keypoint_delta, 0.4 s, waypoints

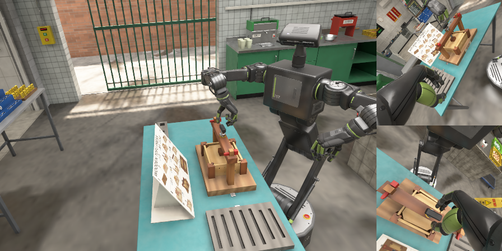R 141 615 1098, -34 94 -3, 94 34 10, 36, tips 15 21 125, 24 72 126, 7 72 125, -10 40 66, -22 39 59. L 472 593 752, -1 100 0, 92 0 -39, 19, tips 15 -30 125, 24 -64 126, 6 -64 125, -10 -41 66, -22 -39 59. Base. Camera 903, -3 49 87, 100 6 0

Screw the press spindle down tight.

R500526500510504501491497499t500506500i500494500m500494500r500500500l500500499 L500500500504500498496500501t500501500m500499500r500500500l500500500 B500500500
